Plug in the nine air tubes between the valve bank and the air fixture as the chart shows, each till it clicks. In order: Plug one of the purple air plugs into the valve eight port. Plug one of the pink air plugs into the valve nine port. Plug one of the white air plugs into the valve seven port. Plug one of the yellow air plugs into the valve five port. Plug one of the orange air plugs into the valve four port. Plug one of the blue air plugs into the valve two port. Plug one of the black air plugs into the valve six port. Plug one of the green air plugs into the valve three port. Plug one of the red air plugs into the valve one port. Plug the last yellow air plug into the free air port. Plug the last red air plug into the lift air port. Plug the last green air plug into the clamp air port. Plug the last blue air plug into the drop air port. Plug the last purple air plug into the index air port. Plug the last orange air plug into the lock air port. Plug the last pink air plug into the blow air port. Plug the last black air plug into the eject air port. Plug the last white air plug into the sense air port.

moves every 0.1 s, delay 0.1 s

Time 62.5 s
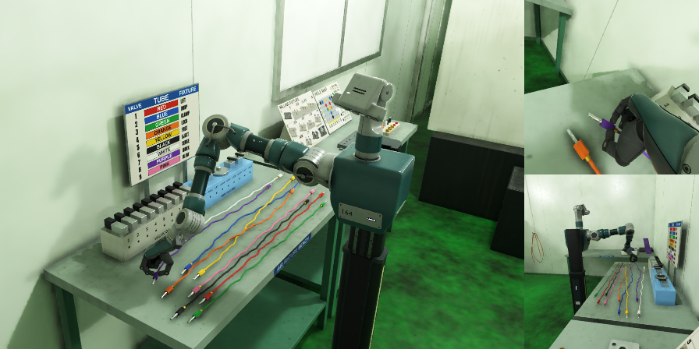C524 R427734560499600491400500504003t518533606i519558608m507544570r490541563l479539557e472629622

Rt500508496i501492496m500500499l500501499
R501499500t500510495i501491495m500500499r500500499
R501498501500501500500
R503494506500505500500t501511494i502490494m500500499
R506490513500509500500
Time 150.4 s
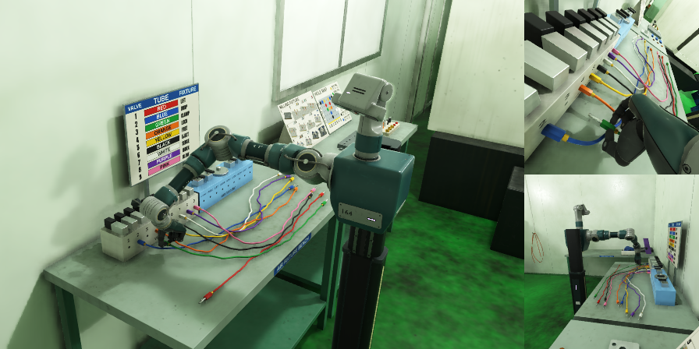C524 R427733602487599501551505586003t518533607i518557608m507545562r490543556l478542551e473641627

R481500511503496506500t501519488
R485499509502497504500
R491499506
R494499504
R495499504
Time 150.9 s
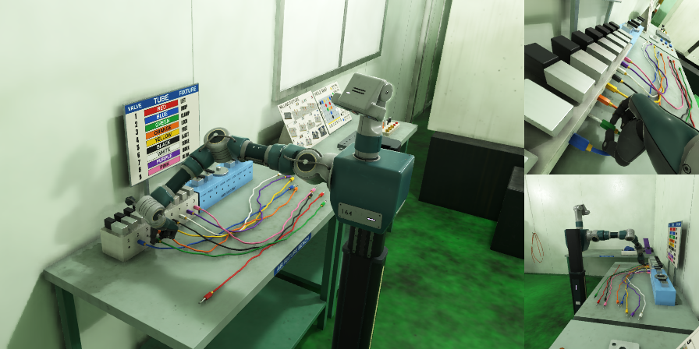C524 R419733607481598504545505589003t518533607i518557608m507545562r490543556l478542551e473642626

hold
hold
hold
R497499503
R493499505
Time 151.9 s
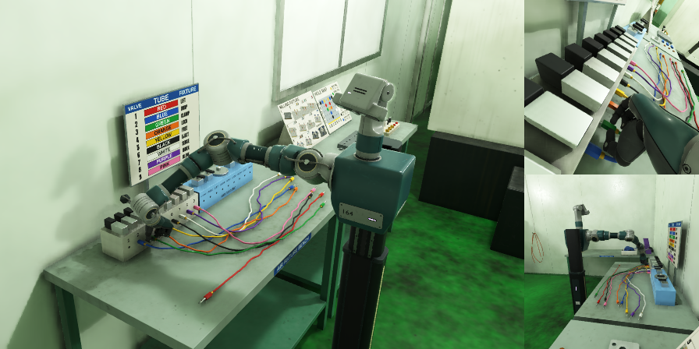C524 R414733610481598504545505589003t516534607i518557608m507545562r490543556l478542551e472645624

R491500506
hold
hold
R497499502
R500499501
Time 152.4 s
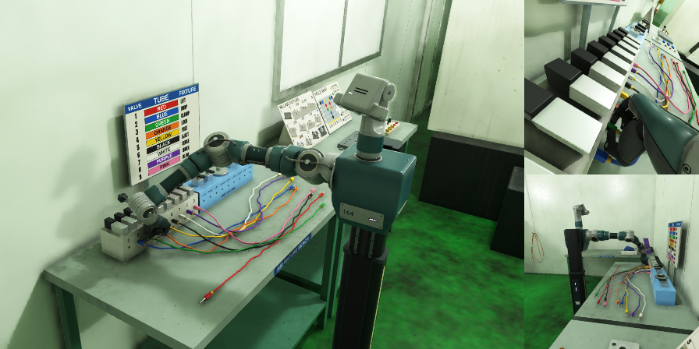C524 R411733611481598504546505589003t515534607i518557609m507545562r490543556l478542551e472646623

R502500500
R504500499
hold
hold
Rt503514492i503487493
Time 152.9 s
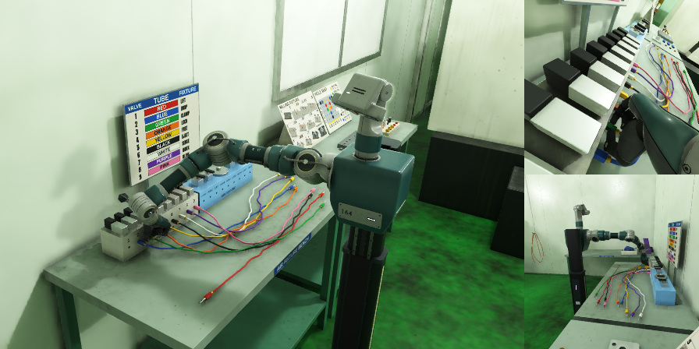C524 R411733611480598504546505589003t516534607i518557608m507545562r490543556l478542551e472645624

Rt501505497i501495498
R502499500t500499500i500501500
R503498499
R507493497t500498500i500502500
R513487494500498500500t500497500i500503500
R520479490501492500500t500494500i499507499m500499502r500499501l500499501
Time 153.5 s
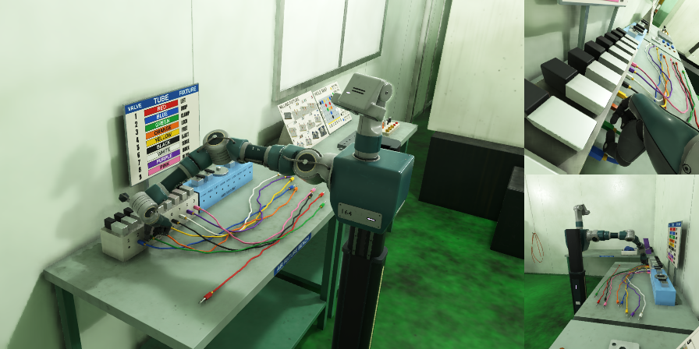C524 R413732610480598504545505589006t516532607i518559609m507545562r490543556l478542551e472644625

R527476485501484499500i499507499m500499505r500499502l501497503
R532480479501478499500t501498499m500499506r500498506l501497504e509481514
R536488473502474498500m500500506r500499504l501499505
R537497467502473498500m500500506r500497504l500500504
R538502465502473498500m500500505r500499505l500500502
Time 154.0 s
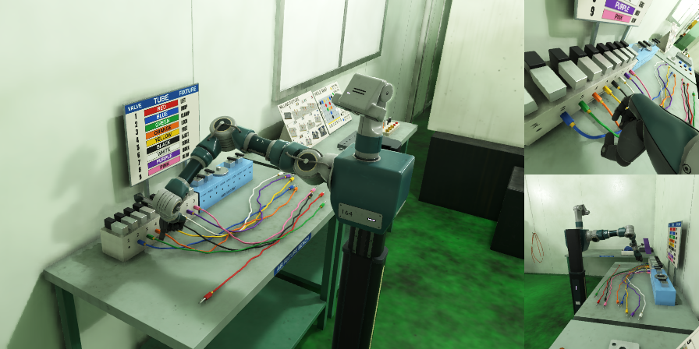C524 R428722599481598500512503599013t517527606i517566608m507544570r490541561l479539556e477634631

R538505463502473498500t500501500l500500502
R538505463502473498500r500501503l500500502
R538505464502473498500
R538505464502473498500
R537505463502473498500l501500501
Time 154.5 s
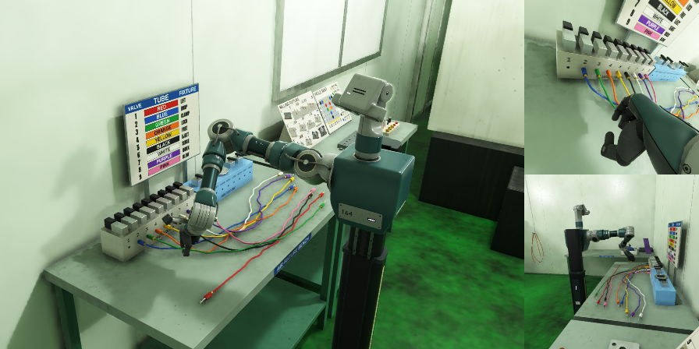C524 R447725579486599495463500593012t517528606i517566608m507544574r490540566l478539559e475636629

R537505463502473498500m500500501
R537507464502473498500
R536509465501473498500
R532512469501475499500
R527515474501479499500
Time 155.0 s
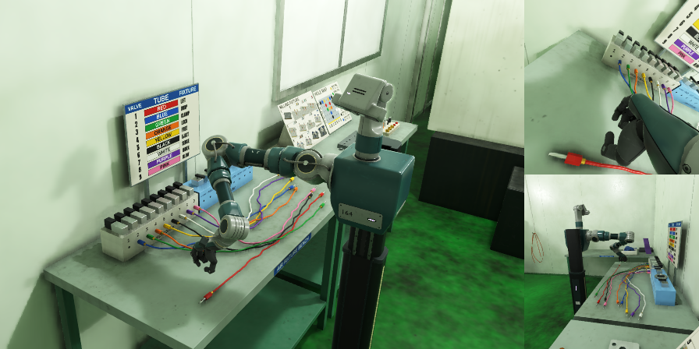C524 R466728560493599492423500564012t517528606i517566608m507544574r490540566l479539560e471648622

R520514482501485499500
R514510488501489499500
R508504494
R504501498
hold
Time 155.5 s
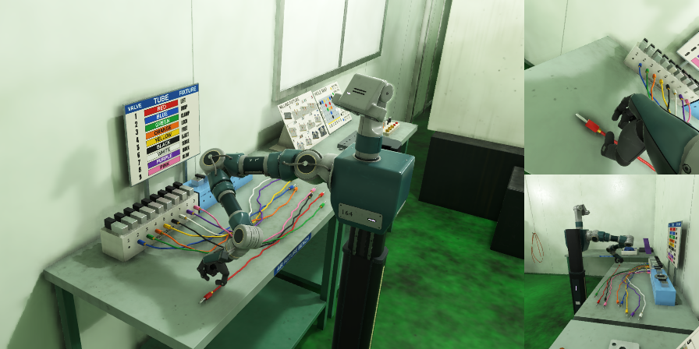C524 R473733552496600492412500547012t517528606i517566608m507544574r490540566l479539560e470658617

hold
hold
hold
R501500501
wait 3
R500504496500502500500e498501496
R498509491500504500500
R497514487500505501500
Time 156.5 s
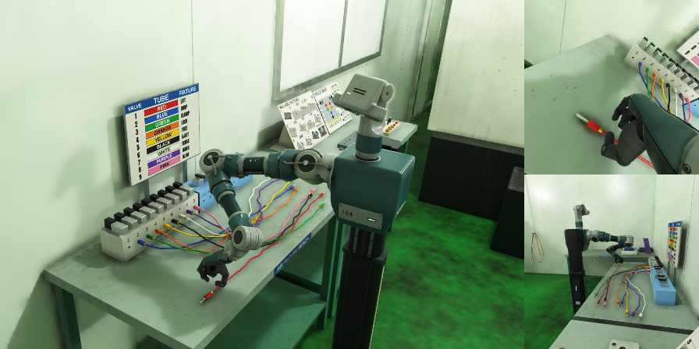C524 R473735552496600492413500549012t517528606i517566608m507544574r490540566l479539560e470658616

R498517488500505501500
R499516493
R500512498
R501506500
hold
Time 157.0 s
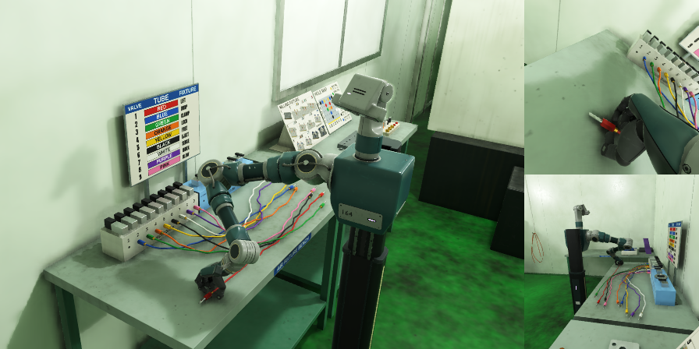C524 R471742548495600493415500553012t517528606i517566608m507544574r490540566l479539560e470666610

hold
Rt500502500i500497500
Rt500505500i500495500
R501500501
Ri501495500
Ri501495500
Rt500501500i500495500
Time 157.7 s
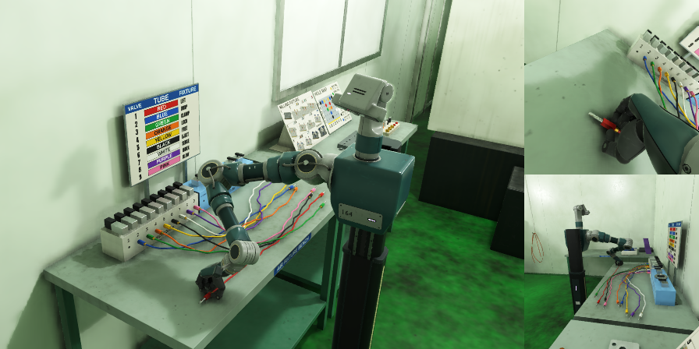C524 R471743548495600493415500553005t517533606i518561608m507544574r490540566l479539560e470666610

Rt500502500i500497500
Rt501504497i501495497m500500499r500500499l500500499
Rt502511494i503489493m500500497r500500497l500500497
Rt502516490i503484489
Rm500500497r500500497l501500497
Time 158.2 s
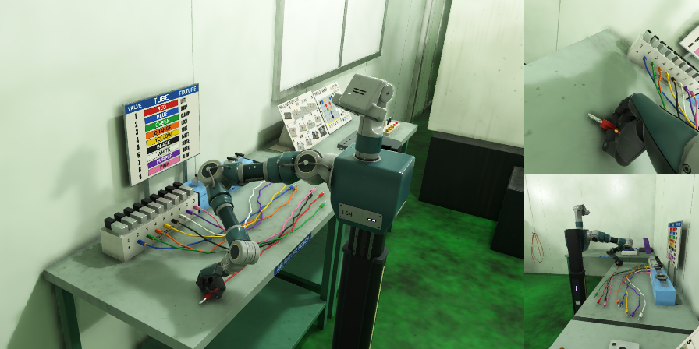C524 R471743548495600493415500553003t518533606i519558608m507544573r490540565l479540558e470666610

Rt501518490i501483489m500500497r500500497
Rm500500497l500500498
Rt502518490m500500497r500500497l500500498
R501498500
R501495500m500500497r500501497l500501498
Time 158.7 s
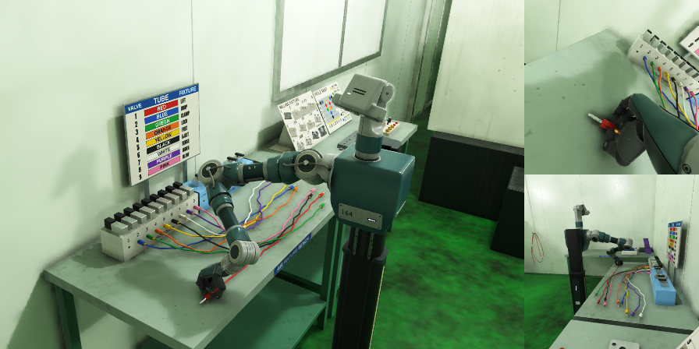C524 R471743547495600493415500553002t517534607i519557608m507544568r490540560l479540555e470666610

R501490501500501500500
R497484503500506500500m500500497l500501498
R492479506500511500500m500500497r499501498
R484475511500518500500
R478473515500524500500
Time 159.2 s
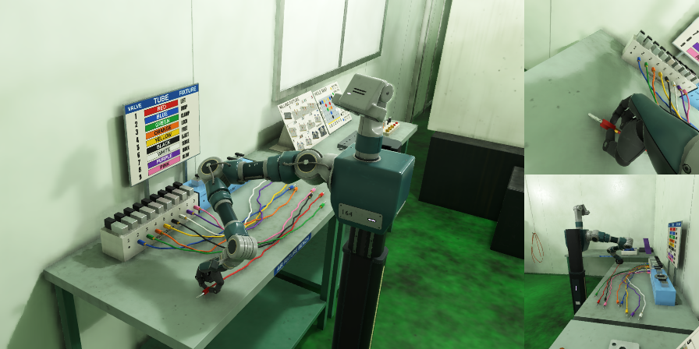C524 R469737549494600493420500560002t517534607i519557608m507544564r490541557l479541552e469663611

R472477518500527501500
R468483520500528501500t502518489m500501500r500502499l500501499
R465490522500529501500
R464494523500529500500
R463496524500528500500
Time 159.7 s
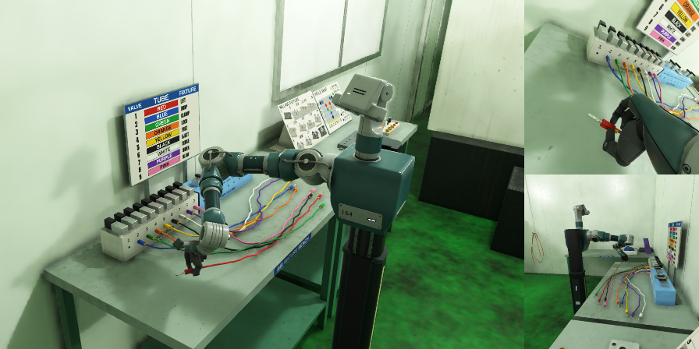C524 R454727559491600497456499590003t517534607i519557608m507545563r490543556l478542551e469655616

R463495524500528501500
R463496524500529501500
R463496524500529501500
R463496524500528501500
R464497523500527501500
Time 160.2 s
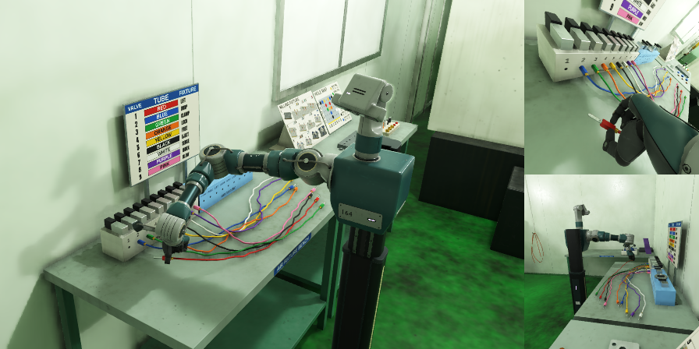C524 R434726572490600502508498600003t517534607i519557608m507545563r490543555l478542551e469654616

R469504520500525501500
R474512517500522500500
R483517511500516501500
R491517506500510501500
R497510503
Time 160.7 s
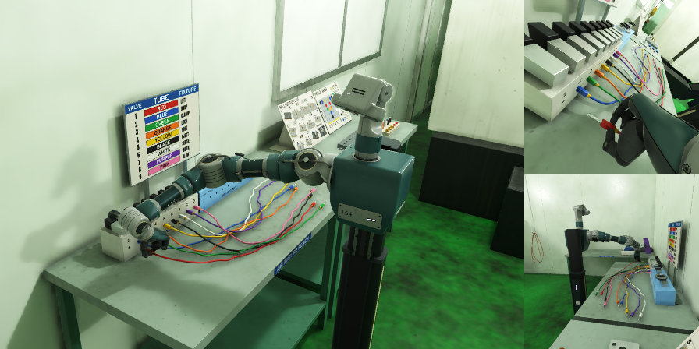C524 R418730581492599506548498588003t517534607i519557608m507545563r490543555l478542551e468660609

R500502502
R502499501500500501500
hold
hold
R494500503501499501500
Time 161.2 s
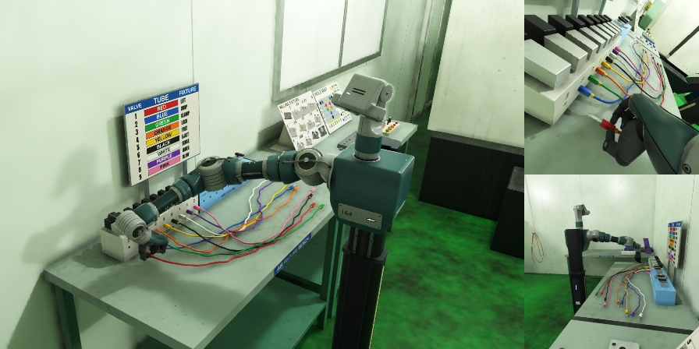C524 R417733582492599507551498586003t517534607i519557608m507545563r490543555l478542551e468661608

R486500507502499502500
R482501510502499503500
R481500511502498504500
R486500509
R491499506
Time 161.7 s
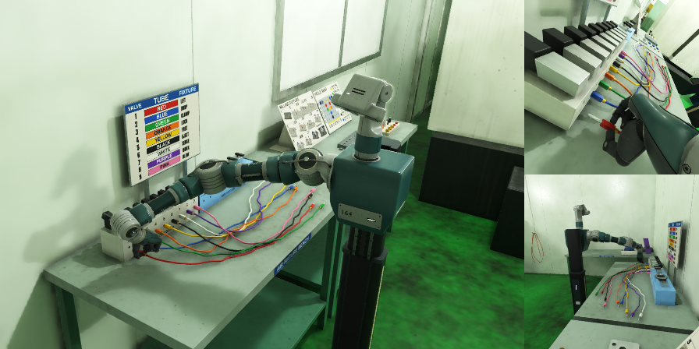C524 R409733586488599510549498587003t517534607i519557608m507545563r490543555l478542551e467663605

R494498504500500501500
R496499504
hold
R501499501
hold
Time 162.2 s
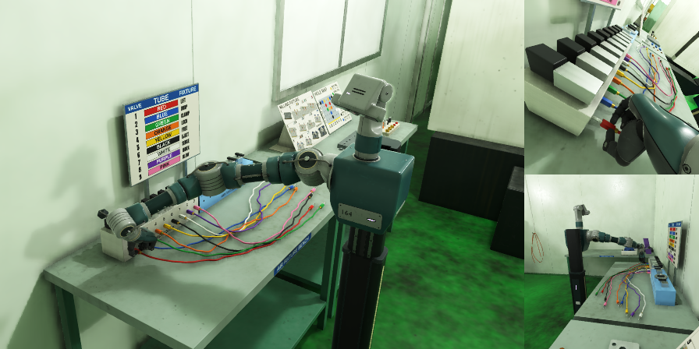C524 R405733588487599510549498587003t517534607i519557608m507545563r490543555l478542551e467663603

hold
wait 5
R498499503
R494499505
R492499506
R490499508
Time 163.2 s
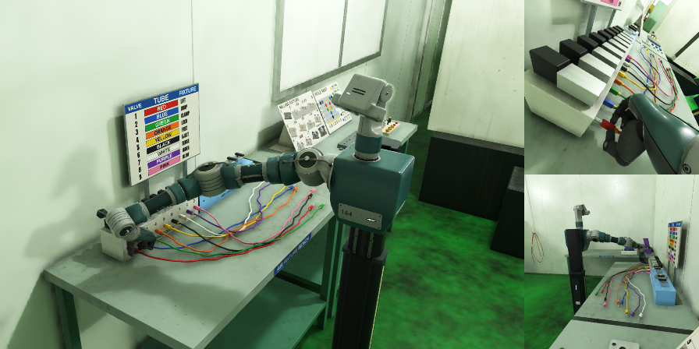C524 R404733589487599510549498587003t517534607i518557608m507545563r490543555l478542551e467664602

R489500508
R489499508
R490500508
R492500507
hold
